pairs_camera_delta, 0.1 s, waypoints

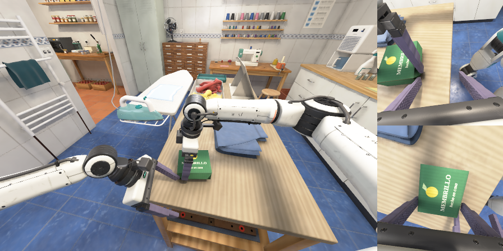R -13 149 513, -12 77 63, 0 63 -78, 122. L -48 238 434, 61 60 52, 3 64 -77, 110. Base. Camera 1314, 0 -80 -60

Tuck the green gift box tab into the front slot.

R: position x=+0 y=+2 z=-1 rotation rx=-2.0 ry=-0.3 rz=-0.3 grip=-5 | L: position x=+0 y=+0 z=+2 rotation rx=-0.3 ry=-0.8 rz=+0.5 grip=+1 | base forward=+0 left=+0 turn_left=+0.0
